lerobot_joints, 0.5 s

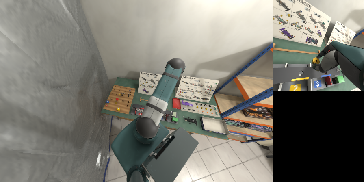R joints 71 60 137 -56 17, 203 -336 177, 18 2 -98, 10 -100 0, 11, tips 15 29 124, 16 65 125, 6 45 63. Torso joints 910. Base. Camera -4 125 1053, 45 -38 -81, -65 -76 0
{"j1.pos": 70.8, "j2.pos": 60.4, "j3.pos": 137.2, "j4.pos": -55.9, "j5.pos": 17.1, "grip.pos": 11, "thumb_x.pos": 15.3, "thumb_y.pos": 29.4, "thumb_z.pos": 124.2, "index_x.pos": 15.6, "index_y.pos": 64.9, "index_z.pos": 125.1, "middle_x.pos": 6.4, "middle_y.pos": 44.8, "middle_z.pos": 63.2, "t1.pos": 910.0, "forward.pos": 0.0, "left.pos": 0.0, "turn_left.pos": 0.0}

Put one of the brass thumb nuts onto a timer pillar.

{"j1.pos": 90.5, "j2.pos": 58.9, "j3.pos": 131.1, "j4.pos": -48.1, "j5.pos": 16.6, "grip.pos": 0, "thumb_x.pos": 16.4, "thumb_y.pos": 42.1, "thumb_z.pos": 120.4, "index_x.pos": 17.3, "index_y.pos": 52.3, "index_z.pos": 121.3, "middle_x.pos": 6.4, "middle_y.pos": 44.9, "middle_z.pos": 63.1, "t1.pos": 910.0, "forward.pos": -0.1, "left.pos": 0.0, "turn_left.pos": 0.0}
